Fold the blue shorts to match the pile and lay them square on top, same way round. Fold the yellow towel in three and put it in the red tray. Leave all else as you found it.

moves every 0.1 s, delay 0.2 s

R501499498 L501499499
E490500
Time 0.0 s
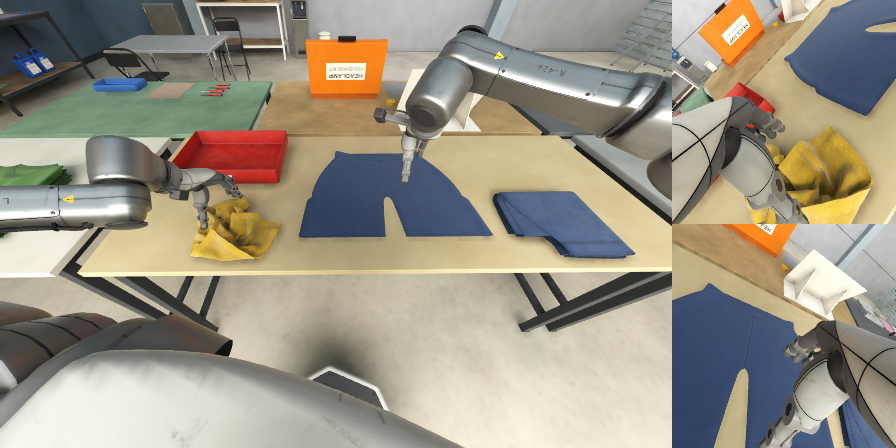C550 R544588374500600500534500594104t509490633i525612635m507613635r489613631e609534301 L425606353500600500466500406104t509510633i525388635m507387635r489387631e351532271 E520550

E465499
R500499499 E432498
E400497
E382496
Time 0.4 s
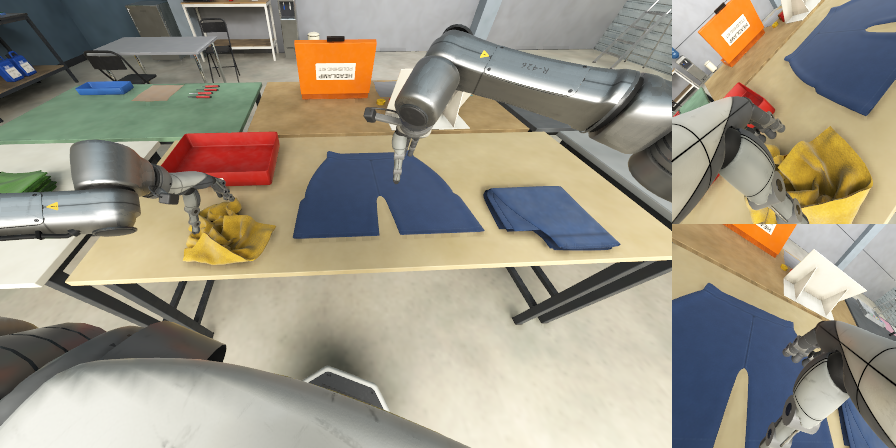C550 R535588377500600500528500596104t509490633i525612635m507613635r489613631e604534308 L417606347500600500472500404104t509510633i525388635m507387635r489387631e349532261 E516550

E382496
E401497
E435498
hold
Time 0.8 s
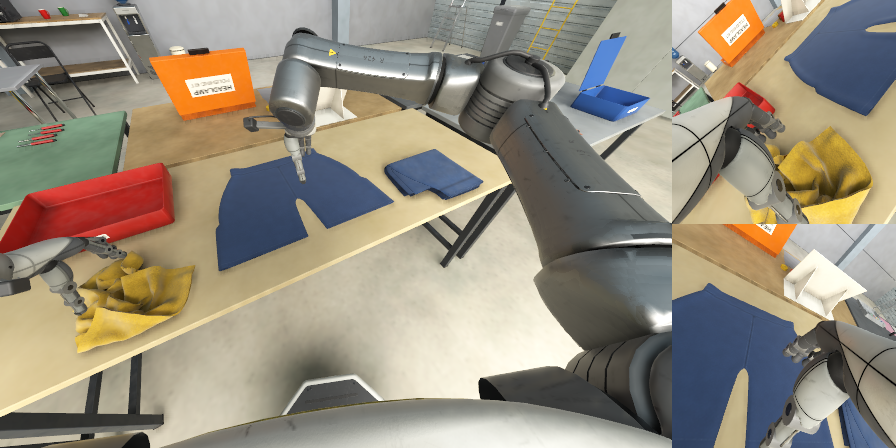C549 R466588378500600500482500598104t509490633i525612635m507613635r489613631e559535347 L374607298500600500518500402104t509510633i525388635m507387635r489387631e352532191 E490549

hold
hold
hold
hold
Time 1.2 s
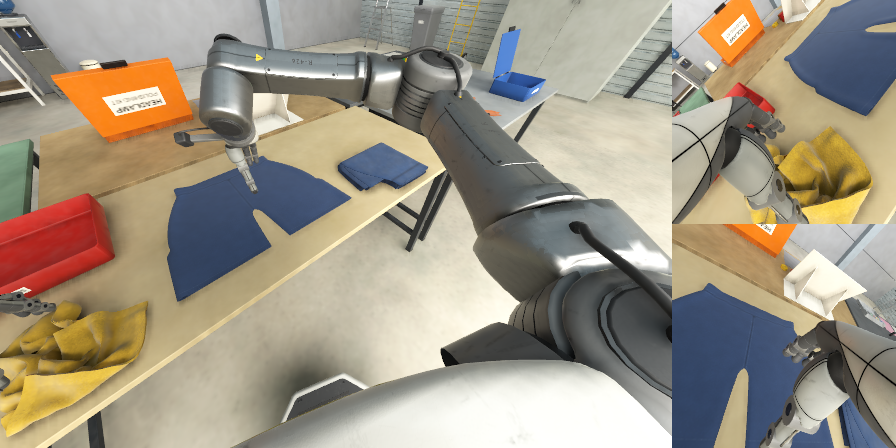C549 R442588370500600500466500594104t509490633i525612635m507613635r489613631e539535355 L365607277500600500534500406104t509510633i525388635m507387635r489387631e360532167 E480549

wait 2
B503497502
B508490506
B514482511
B520475516
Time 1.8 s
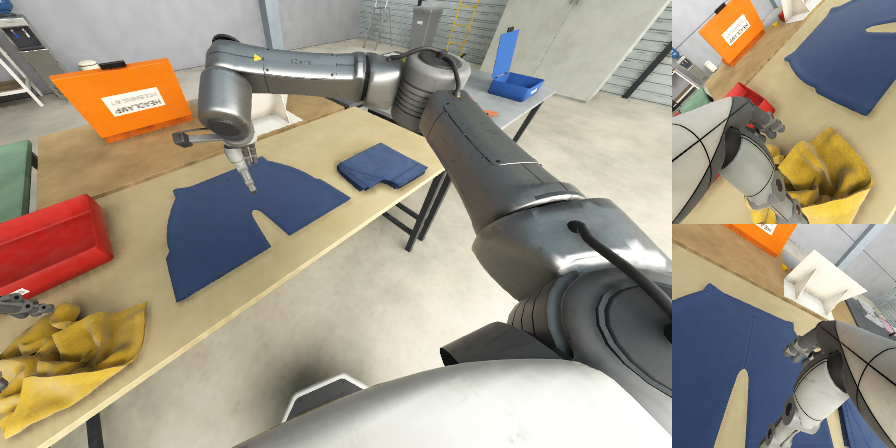C548 R442588370500600500466500594104t509490633i525612635m507613635r489613631e539535355 L365607277500600500534500406104t509510633i525388635m507387635r489387631e360532168 E480549

L503498501 B526468520
B531461524
B536456527
B540452530
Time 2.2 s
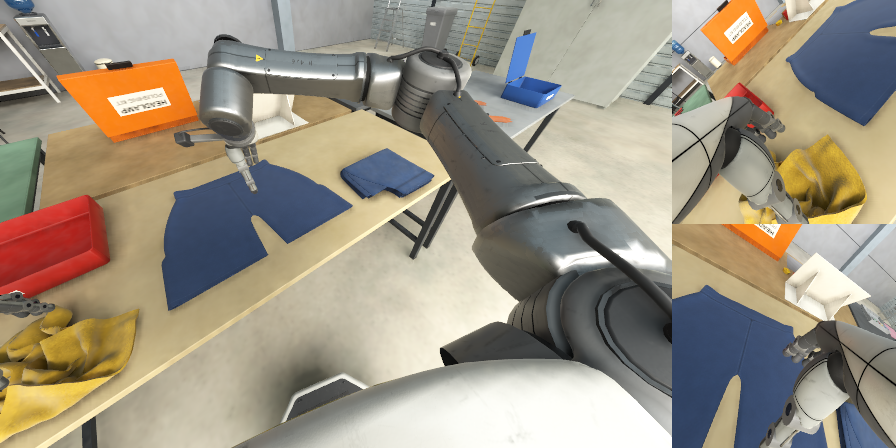C548 R442588371500600500466500594104t509490633i525612635m507613635r489613631e539535353 L365607277500600500534500406104t509510633i525388635m507387635r489387631e359532167 E480549

B543449532
B545445535
B546444535
B546444535
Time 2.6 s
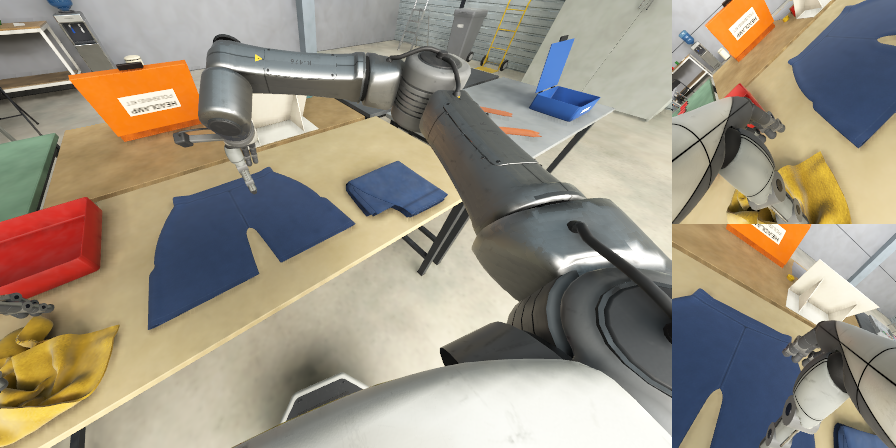C548 R442588370500600500466500594104t509490633i525612635m507613635r489613631e539535355 L364607277500600500534500406104t509510633i525388635m507387635r489387631e361532167 E480549

B546446534
B544447534
B541450531
B538453529
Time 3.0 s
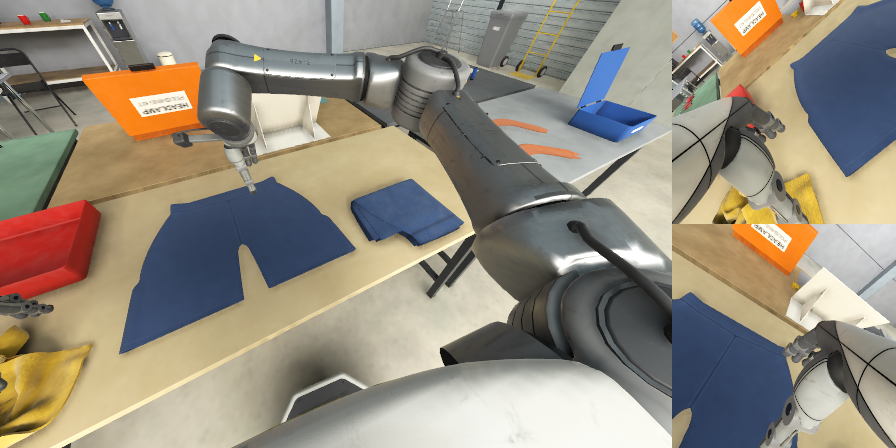C549 R442588370500600500466500594104t509490633i525612635m507613635r489613631e538535352 L364606276500600500534500406104t509510633i525388635m507387635r489387631e358532165 E480549

B534459526
B529465523
B523471518
B518478513
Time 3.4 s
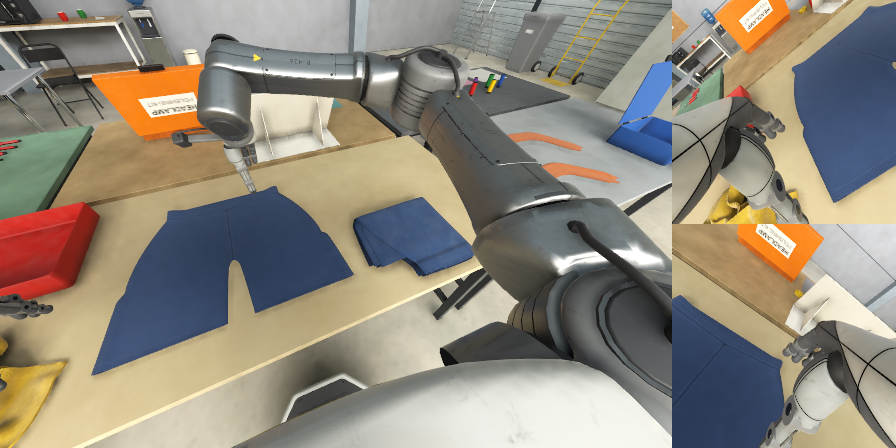C549 R442588370500600500466500594104t509490633i525612635m507613635r489613631e537535352 L364606276500600500534500406104t509510633i525388635m507387635r489387631e358533165 E480549

B512486509
B505494504
hold
hold
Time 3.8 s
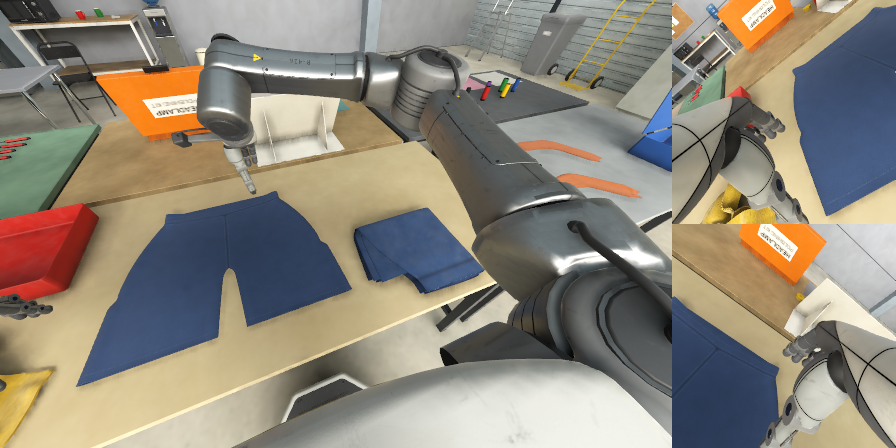C549 R442588369500600500466500594104t509490633i525612635m507613635r489613631e538534354 L364606276500600500534500406104t509510633i525388635m507387635r489387631e360533165 E480549

hold
hold
hold
hold
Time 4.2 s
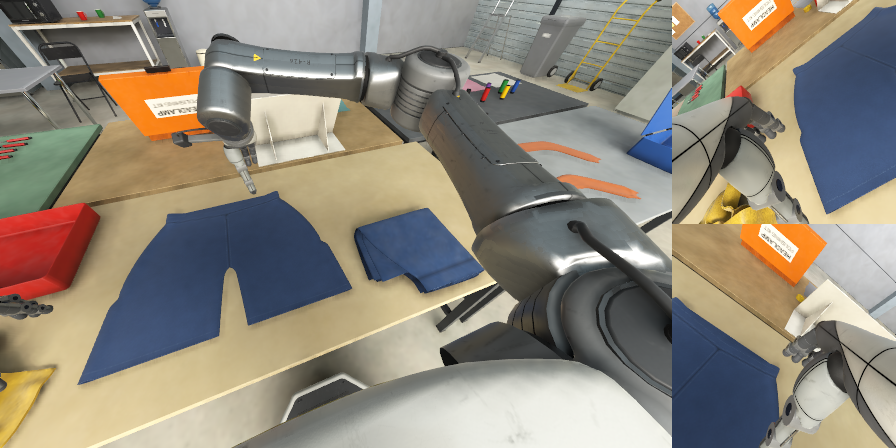C548 R442588370500600500466500594104t509490633i525612635m507613635r489613631e538535356 L364607276500600500534500406104t509510633i525388635m507387635r489387631e361533167 E480549

hold
hold
B503499500
B510495500
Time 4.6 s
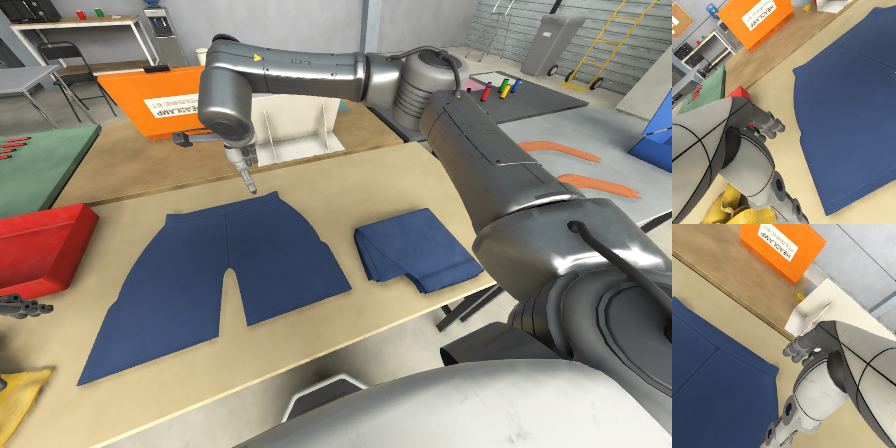C549 R442588370500600500466500594104t509490633i525612635m507613635r489613631e538535355 L364607276500600500534500406104t509510633i525388635m507387635r489387631e361532167 E480549

R502500501 B518492500
B520491500
B513495499
hold
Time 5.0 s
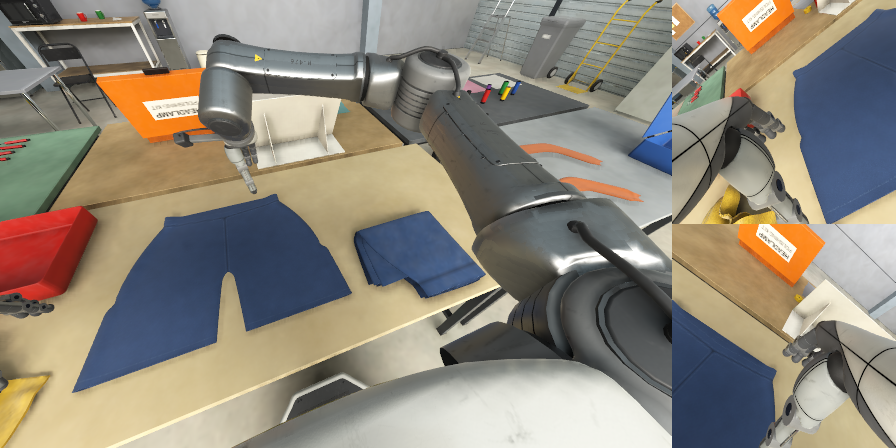C548 R442588371500600500466500594104t509490633i525612635m507613635r489613631e538535355 L364607277500600500534500406104t509510633i525388635m507387635r489387631e360532168 E480549

hold
hold
hold
hold
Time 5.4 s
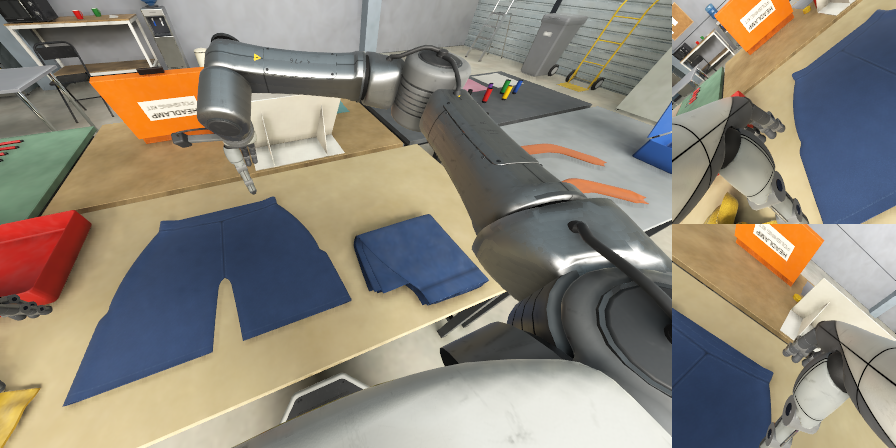C548 R442587370500600500466500594104t509490633i525612635m507613635r489613631e538534356 L364607276500600500534500406104t509510633i525388635m507387635r489387631e361533167 E480549

hold
hold
hold
hold
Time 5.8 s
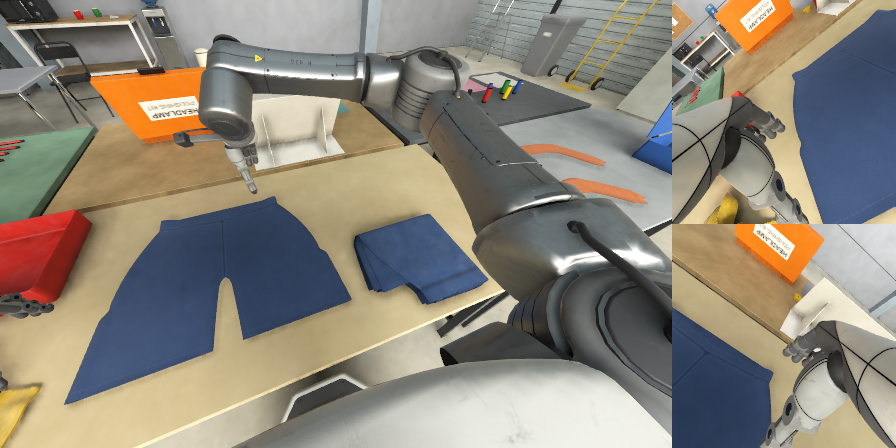C549 R442589370500600500466500594104t509490633i525612635m507613635r489613631e538535354 L364607276500600500534500406104t509510633i525388635m507387635r489387631e360532166 E480549

hold
R518501489500493500500t500503501i500497501m500497500r500497500
R535502478500486500500t501506501i500494501m500493500r500493500
R545502472500482501500t501509500i500491500m500490500r500490500
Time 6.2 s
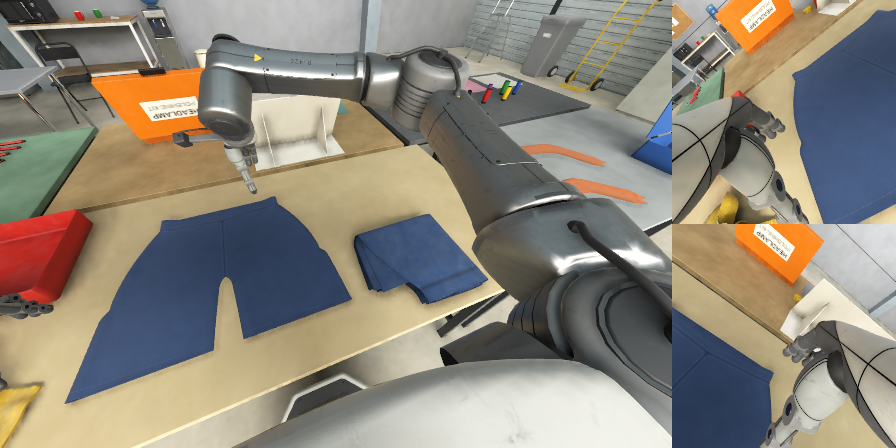C549 R444588368500600500463500593104t509490633i525612635m507612635r489613631e541535355 L364607276500600500534500406104t509510633i525388635m507387635r489387631e361532167 E480549

R543503471500482500500t502510500i500490500m500489500r500490500
R540506472499482500500t502509500i500491499m500489500r500490500
R537508473499482499500t502510500i500491500m500489500r500489500
R537510474499481499500t502510500i500490500m500489500r500489500
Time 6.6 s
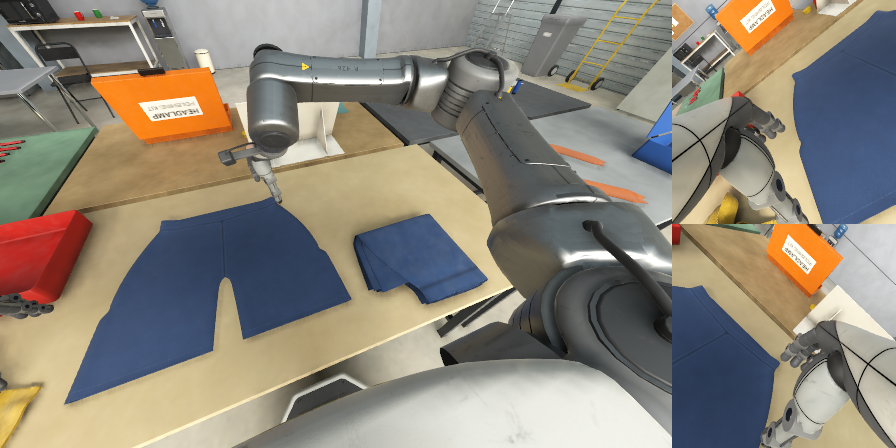C549 R458590358500600501443499582084t510501634i525601636m506601635r489602631e556535356 L364606276500600500534500406104t509510633i525388635m507387635r489387631e360533167 E480549

R536511474499481500500t502510500i500489500m500489500r500489500
R535513474499482500500t502510500i500489500m500489500r500489500
R534514474499482500500t501509500i500496500m500495500r500495500
R532516475499482500500t500503500i500496500m500496500r500496500
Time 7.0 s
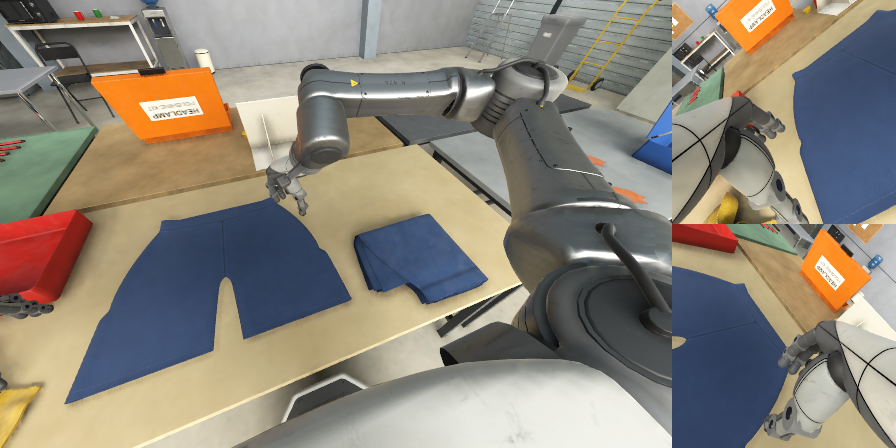C549 R473594348499600501424499565059t512512634i525588636m506587635r489588631e575537353 L364607276500600500534500406104t509510633i525388635m507387635r489387631e360532167 E480549

R530517476499482500500t500503500i500497500r500498500
R528518476499482499500
R527519476499482500500t501511498i500493499m500496499
R526520476500482500500t500501500i500499500m500499500
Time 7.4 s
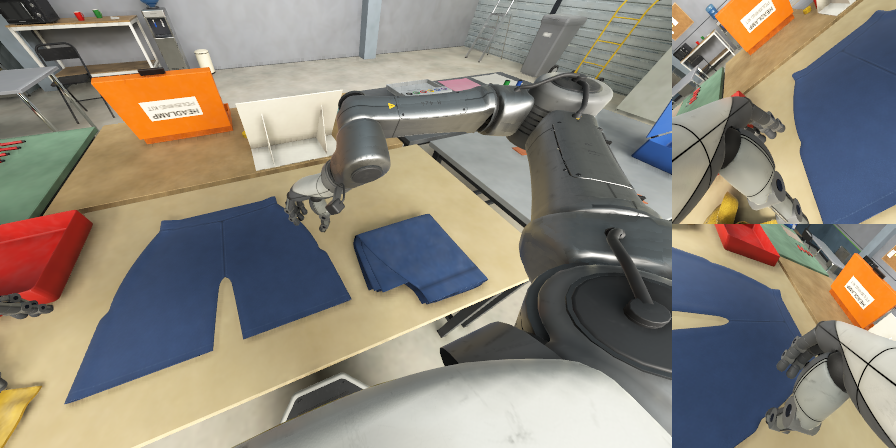C549 R485601338500600500410499543048t513519634i525583636m506582635r489583631e591541348 L364607276500600500534500406104t509510633i525388635m507387635r489387631e360532167 E480549

R525521477500482500500
R523522478499482500500
R521523478499482500500m500501500e516504489
R515522483499486500500e504486496
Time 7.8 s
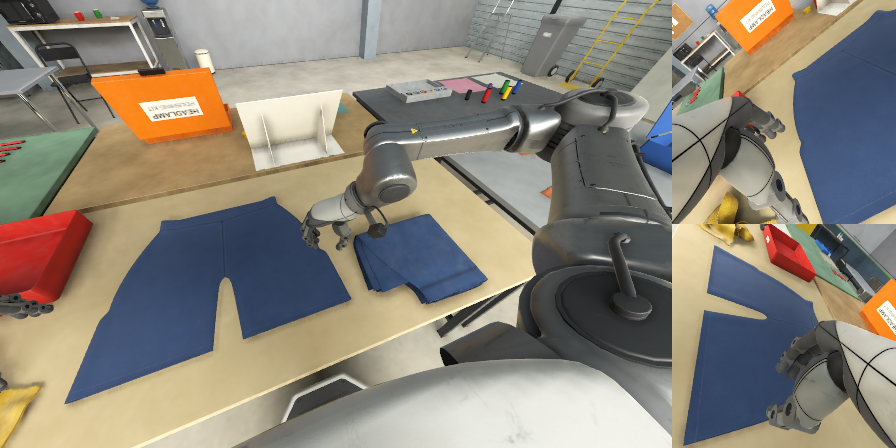C548 R496610327500600500401500516044t514521634i525581636m506581635r489582631e604545340 L364607276500600500534500406104t509510633i525388635m507387635r489387631e360532167 E480549

R510519487500490500500e489463503
R507517491500492500500e477448508
R507516491500493500500e471450509
R510522490499491499500e465462511
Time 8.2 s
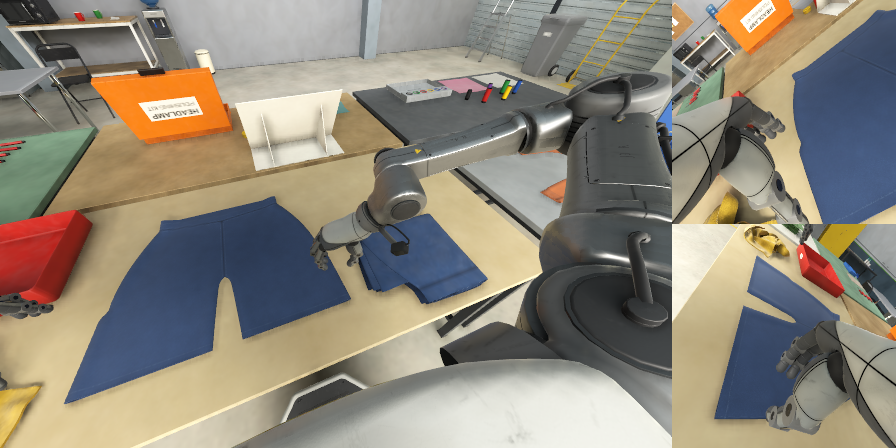C549 R500619322499600501400499498045t514520634i525581636m506581635r489582631e602533340 L364606276500600500534500406104t509510633i525388635m507387635r489387631e360532167 E480549

R514536486499487499500e459478515
R514539486500487499500e461492517
R509525490500492499500e476501511
Re491500504
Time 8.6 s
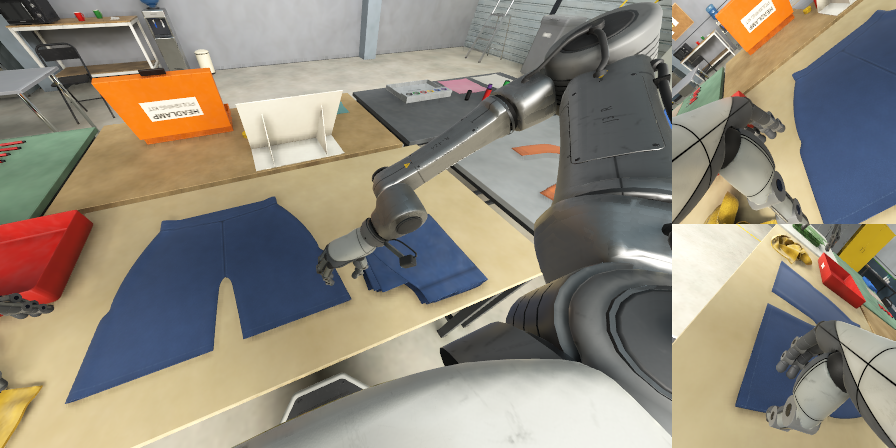C548 R504630318499600500401499485045t514520634i525581636m506581635r489582631e591523344 L364607276500600500534500406104t509510633i525388635m507387635r489387631e360532167 E480549

R502500498
R501499498500500500500
hold
hold
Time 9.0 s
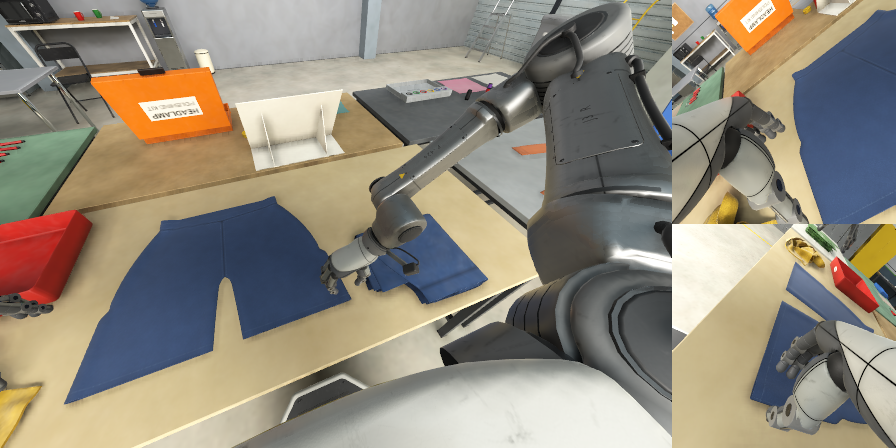C548 R505633316500600500402500480045t514520634i525581636m506581635r489582631e586523347 L364606276500600500534500406104t509510633i525388635m507387635r489387631e360532167 E480549

R501500499
L500499499
L497499499
L494499499501499500500
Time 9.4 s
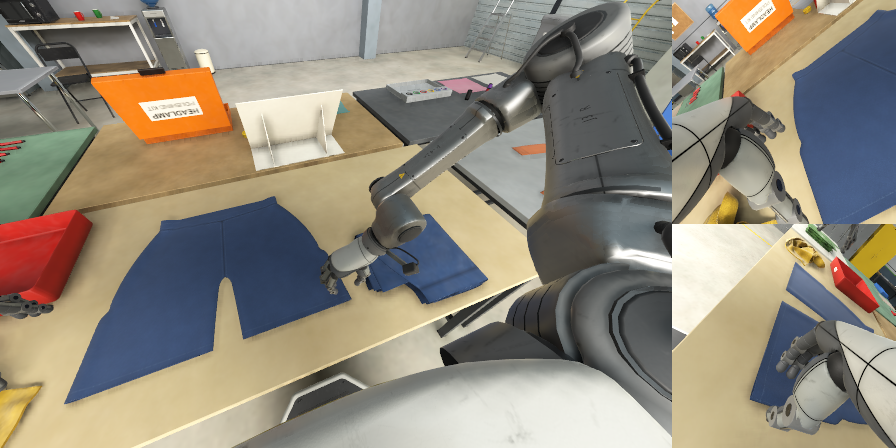C549 R506634316500600500402500480045t514520634i525581636m506581635r489582631e586523347 L364607276500600500534500406104t509510633i525388635m507387635r489387631e360532167 E480549

L490500500502498501500e500507498
L487501500502498501500e499511497
L485502500502498500500e499514496
L483502500503498500500e500514496
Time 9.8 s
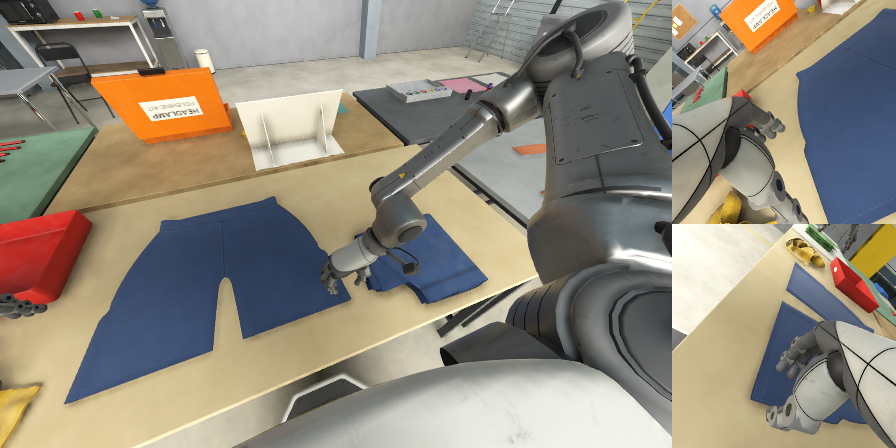C549 R505633316500600500402500480045t514520634i525581636m506581635r489582631e586523347 L360607277500600501536501407104t509510633i525388635m507387635r489387631e360533166 E480549

L481504501503498500500e500518496
L479505502503498500500e499521497
L479508503504498500500e499524498
L478510504504498499500e498527498
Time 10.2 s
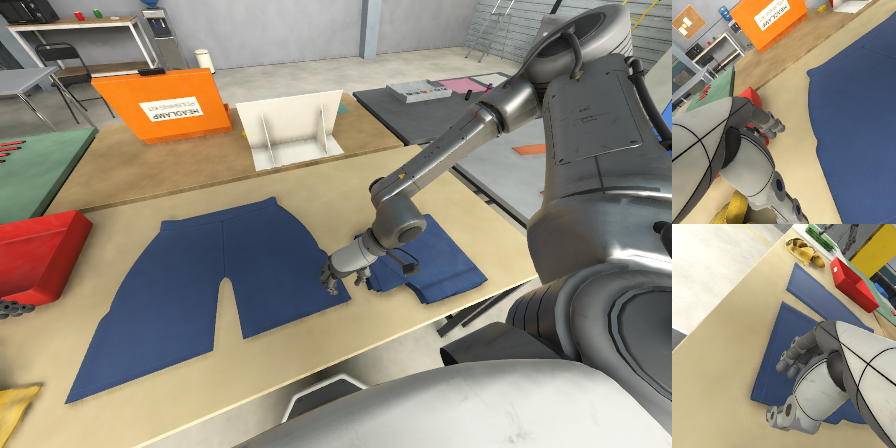C549 R506634316500600500402500480045t514520634i525581636m506581635r489582631e586523347 L352609277500600505539505408104t509510633i525388635m507387635r489387631e360542164 E480549

L479513506504498498500e498530503
L481515510505499498500e497533506
L483518514505500498500e497538508
L486520518505501498500e496541514
